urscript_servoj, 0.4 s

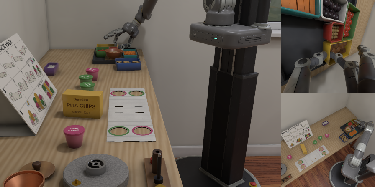R joints 91 65 -7 70 49 53 -125, 155 -755 51, 54 -30 -78, 68 -38 62, 3, tips 0 -15 175, 30 100 175, 0 12 179, -30 95 177. Torso joints 885. Base. Camera 1252 1099 521, -53 -77 -35, -83 56 2
servoj([1.5871, 1.1395, -0.1143, 1.2202, 0.8628, 0.9309, -2.1794])
rq_move(250)
set_thumb([0.000, -0.015, 0.175])
set_index([0.030, 0.100, 0.175])
set_middle([0.000, 0.012, 0.179])
set_ring([-0.030, 0.095, 0.177])
set_torso([0.885])
set_base([0.000, 0.000, 0.0000])

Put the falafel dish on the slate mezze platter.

servoj([1.5905, 1.1392, -0.1103, 1.2227, 0.8665, 0.9305, -2.1855])
rq_move(224)
set_thumb([0.000, -0.023, 0.175])
set_index([0.030, 0.114, 0.166])
set_middle([0.000, 0.020, 0.178])
set_ring([-0.030, 0.112, 0.168])
set_base([0.000, 0.000, 0.0001])
